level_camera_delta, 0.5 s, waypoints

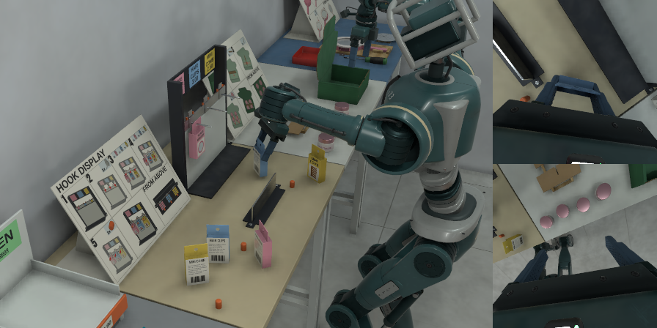R 387 751 1943, -5 100 3, 53 0 85, 110. L 55 974 1686, -39 91 -16, -37 0 93, 57. Base. Camera 1056, 0 52 86, 100 -1 0

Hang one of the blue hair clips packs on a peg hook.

R500500500 L431411504500564500494 B500500500
